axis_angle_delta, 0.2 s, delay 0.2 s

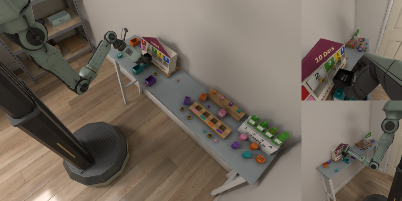R 610 -1 115, 56 1 -83, 2 -100 1, 27, tips 20 24 148, 20 87 150, 8 53 77, -14 51 68. Base. Camera 72 -767 1008, 34 44 -83, 77 -63 -2

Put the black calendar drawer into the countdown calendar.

position: 1.3 4.2 -0.4; rotation: 0.76 0.05 0.64 0.6; gripper: 1.2; thumb: 0.1 1.4 -0.2; index: 0.2 -1.5 -0.3; middle: 0.0 0.0 0.0; ring: 0.0 0.0 0.0
base: 0.0 0.0 0.0
